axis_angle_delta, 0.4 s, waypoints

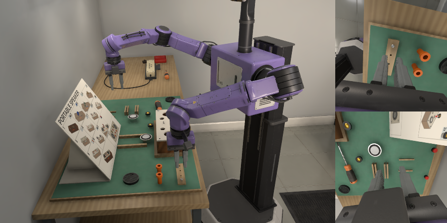R 599 -258 203, 0 0 -100, 99 -17 0, 36. L 515 295 85, 0 -1 -100, 94 -34 0, 18. Base. Camera 871 1084 732, -33 -83 -45, -92 39 -4

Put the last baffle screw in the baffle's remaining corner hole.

right position: 0.0 0.0 0.0; rotation: 0.02 0.04 -1.00 0.1
left position: 0.8 2.0 -3.1; rotation: 0.91 -0.41 0.00 0.4
base: 0.0 0.0 0.0
